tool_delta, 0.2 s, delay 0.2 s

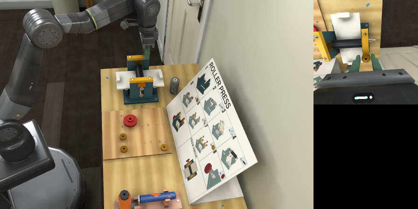R -5 789 921, 0 100 0, -17 0 98, 32. Base. Camera 937, 4 77 63, 100 -5 0

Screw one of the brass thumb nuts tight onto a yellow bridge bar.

R500501500500500502468 B500500500
